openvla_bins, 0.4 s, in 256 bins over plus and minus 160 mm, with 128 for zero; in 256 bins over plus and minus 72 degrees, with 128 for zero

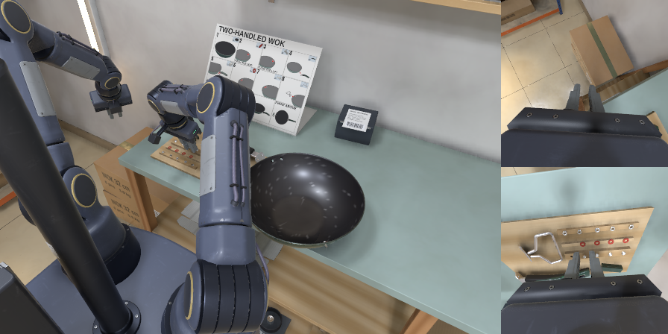R -189 -64 1103, 16 53 83, -85 -35 39, 17. L -444 -175 1153, -22 36 91, 89 -30 34, 16. Base. Camera 746, 0 -74 -67

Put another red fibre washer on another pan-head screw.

129 130 129 128 128 128 40 129 129 127 128 128 128 38 128 128 128
